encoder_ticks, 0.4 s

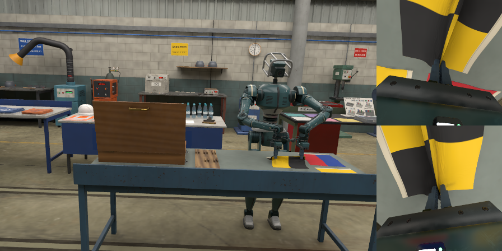R joints 54 18 -70 73 56 -86 -41, 501 -88 39, 0 0 -100, 100 2 0, 8. L joints 73 22 -101 75 78 -68 -31, 504 101 41, 2 0 -100, -100 -2 -2, 3. Torso joints 484. Base. Camera 2496 -734 663, -98 0 -20, -1 100 3
2665,2252,1246,2877,2684,1067,1581,8,2879,2294,893,2901,2932,1269,1692,3,484,0,0,2048

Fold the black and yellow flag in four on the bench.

2706,2284,1276,2980,2713,978,1633,3,2956,2331,909,2993,2968,1206,1722,5,483,0,0,2048
